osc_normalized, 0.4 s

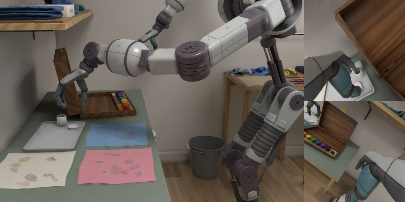R 518 -528 210, -1 0 -100, 100 9 -1, 62, tips 21 2 153, 21 114 155, 8 55 93. L 906 131 112, -1 0 -100, -100 6 1, 59, tips 21 -18 153, 30 -97 155, 6 -98 155. Base. Camera 712 1601 553, -10 -95 -29, -99 11 0

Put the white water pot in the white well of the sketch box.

[0.000, 0.000, 0.000, 0.000, 0.000, 0.000, -0.04, 0.000, 0.000, 0.000, 0.000, 0.000, 0.000, 0.000, 0.000, 0.000, 0.274, -0.030, -0.169, -0.007, -0.004, -0.020, 0.00, 0.000, 0.000, 0.000, 0.000, 0.000, 0.000, 0.000, 0.000, 0.000, 0.000, 0.000, 0.000]
